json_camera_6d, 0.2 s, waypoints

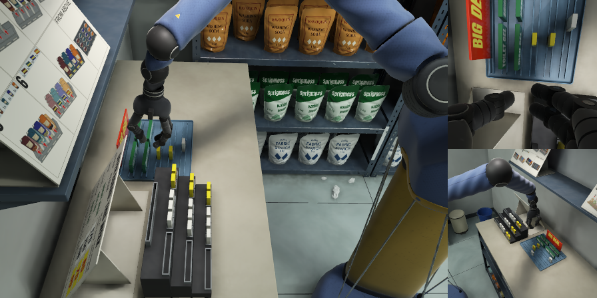R -238 -34 1227, -18 71 68, 98 12 14, 22, tips 0 -23 176, 15 22 178, -15 21 178. Base. Camera 1037, 5 -71 -70
{"arm": {"position": [-0.238, -0.034, 1.227], "rotation": [-0.012, -0.695, 0.719, 0.983, 0.123, 0.135], "gripper": 0.022, "thumb": [0.000, -0.023, 0.176], "index": [0.015, 0.022, 0.178], "middle": [-0.015, 0.021, 0.178]}, "base": [0.000, 0.000, 0.000]}

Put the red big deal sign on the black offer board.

{"arm": {"position": [-0.276, -0.059, 1.260], "rotation": [-0.012, -0.697, 0.717, 0.967, 0.175, 0.186], "gripper": 0.022, "thumb": [0.000, -0.022, 0.176], "index": [0.015, 0.022, 0.178], "middle": [-0.015, 0.021, 0.178]}, "base": [0.000, 0.000, 0.000]}
